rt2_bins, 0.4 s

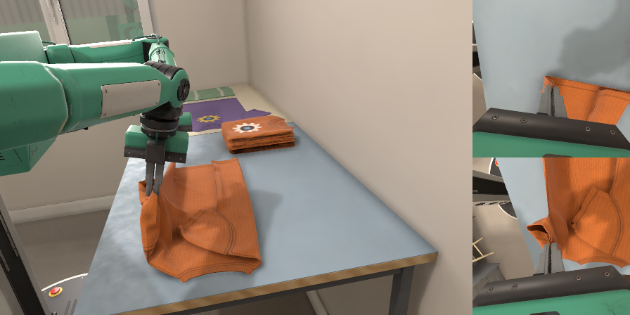R 401 -296 125, -26 4 -96, 96 -10 -26, 3. L 454 44 59, -6 1 -100, 99 -10 -6, 3. Base. Camera 461 -898 428, 17 90 -40, 97 -22 -9

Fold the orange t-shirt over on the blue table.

0 154 124 124 128 144 127 255 139 127 127 130 157 127 255 128 128 128
